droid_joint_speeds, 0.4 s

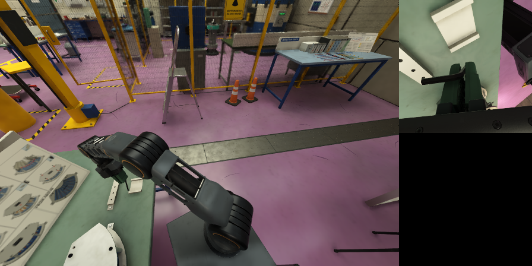R joints -39 50 68 6 91 62, 427 320 93, -43 -23 -87, -33 -86 38, 5. Torso joints 494. Base. Camera 13 131 674, 63 -32 -71, -45 -89 0

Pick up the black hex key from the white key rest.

[-0.42, -0.22, 0.30, -0.90, -0.71, 0.82, 1.00, 0.000, 0.000, 0.000, 0.000]
